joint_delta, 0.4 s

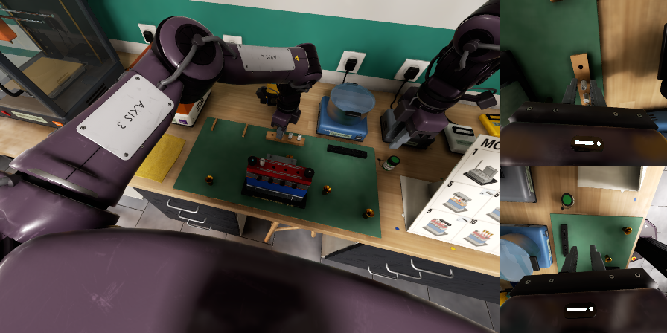R joints 123 40 -128 91 -74 24 39, 531 -266 945, 0 0 -100, -99 -13 0, 24. L joints 96 -6 -129 47 -63 30 44, 606 22 805, 0 0 -100, 97 -26 0, 24. Torso joints 664. Base. Camera 123 15 1359, 49 13 -86, 24 -97 0

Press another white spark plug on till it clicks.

L500498498499500502496476 B500500500
